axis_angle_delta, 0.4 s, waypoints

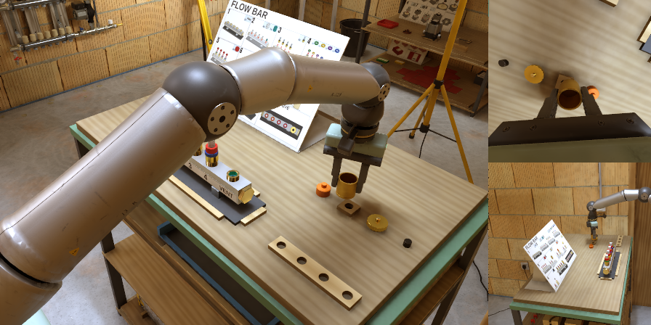R 723 -44 95, 0 0 -100, -44 90 0, 39. Base. Camera 83 -424 668, 54 59 -59, 74 -67 2

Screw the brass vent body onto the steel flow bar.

position: -4.1 4.2 4.6; rotation: 0.00 0.00 1.00 50.1; gripper: 2.9
base: 0.0 0.0 0.0
